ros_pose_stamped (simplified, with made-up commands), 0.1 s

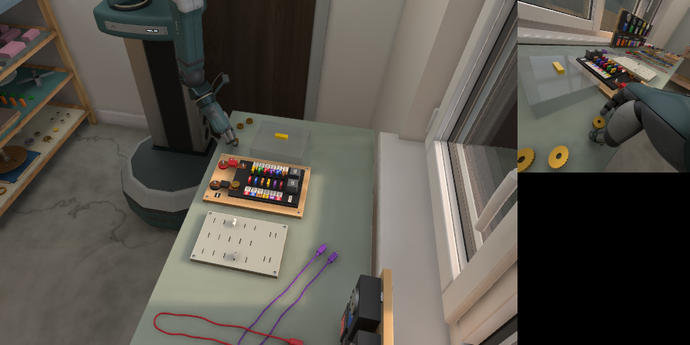R 311 393 718, -17 39 -91, 91 41 0, 20, tips 15 22 124, 16 71 125, 6 44 74. Base. Camera 1184 658 1533, -67 -14 -73, -20 98 -1
pose: {position: {x: 0.3110, y: 0.3926, z: 0.7176}, orientation: {x: -0.531, y: -0.819, z: -0.118, w: 0.182}}
gripper: {position: 0.0201}
thumb: {thumb_x: 0.0150, thumb_y: 0.0222, thumb_z: 0.1243}
index: {index_x: 0.0156, index_y: 0.0711, index_z: 0.1249}
middle: {middle_x: 0.0060, middle_y: 0.0436, middle_z: 0.0740}
base: {forward: 0.0000, left: 0.0000, turn_left: 0.000}

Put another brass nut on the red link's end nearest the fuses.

pose: {position: {x: 0.3113, y: 0.3919, z: 0.7153}, orientation: {x: -0.532, y: -0.819, z: -0.118, w: 0.182}}
gripper: {position: 0.0202}
thumb: {thumb_x: 0.0152, thumb_y: 0.0220, thumb_z: 0.1243}
index: {index_x: 0.0155, index_y: 0.0712, index_z: 0.1249}
middle: {middle_x: 0.0058, middle_y: 0.0435, middle_z: 0.0731}
base: {forward: -0.0001, left: 0.0000, turn_left: 0.000}
